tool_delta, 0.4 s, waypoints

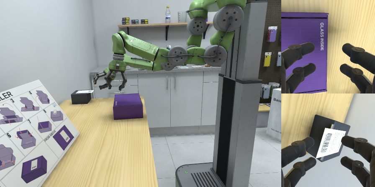R -311 277 1317, -76 62 -17, -55 -76 -34, 40, tips 18 -28 146, 18 28 147, -18 28 147, -18 -28 146. L -149 231 1023, -17 98 -1, -98 -17 -9, 40, tips 18 28 147, 18 -28 147, -18 -27 146, -18 28 146. Base. Camera 404, -1 26 97, 100 4 0

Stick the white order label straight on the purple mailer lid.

R481499500493495527501t500500500i500500500m500500500r500500500 L500501501499501500501t500500500i500500500m500500500r500500500 B500500500
